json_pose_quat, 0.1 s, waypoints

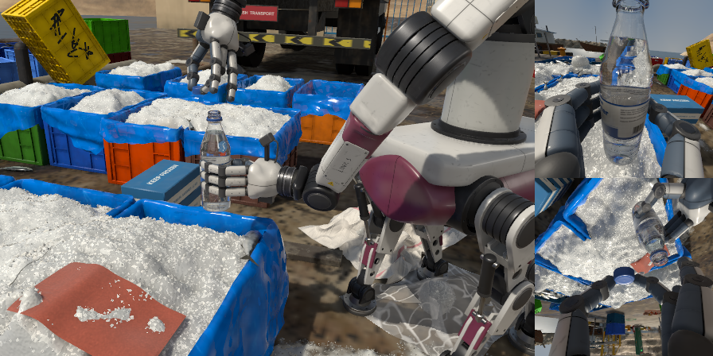R 592 -263 648, 43 11 -89, -24 97 0, 24, tips 0 -21 144, 23 81 144, 0 21 146, -23 81 144. L 584 -199 482, 66 -75 0, -75 -66 0, 55, tips 0 37 145, 23 -36 147, 0 -35 147, -23 -35 147. Camera 906 589 809, -46 -80 -38, -88 48 4
{"right": {"position": [0.592, -0.263, 0.648], "rotation": [0.228, -0.120, 0.966, 0.027], "gripper": 0.024, "thumb": [0.000, -0.021, 0.144], "index": [0.023, 0.081, 0.144], "middle": [0.000, 0.021, 0.146], "ring": [-0.023, 0.081, 0.144]}, "left": {"position": [0.584, -0.199, 0.482], "rotation": [0.293, 0.645, -0.292, 0.642], "gripper": 0.055, "thumb": [0.000, 0.037, 0.145], "index": [0.023, -0.036, 0.147], "middle": [0.000, -0.035, 0.147], "ring": [-0.023, -0.035, 0.147]}}

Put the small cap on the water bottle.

{"right": {"position": [0.586, -0.203, 0.641], "rotation": [0.235, -0.156, 0.959, 0.036], "gripper": 0.010, "thumb": [0.000, -0.011, 0.141], "index": [0.023, 0.078, 0.145], "middle": [0.000, 0.005, 0.141], "ring": [-0.023, 0.078, 0.145]}, "left": {"rotation": [0.293, 0.646, -0.292, 0.642], "gripper": 0.040, "thumb": [0.000, 0.022, 0.142], "index": [0.023, -0.027, 0.145], "middle": [0.000, -0.026, 0.145], "ring": [-0.023, -0.026, 0.146]}}
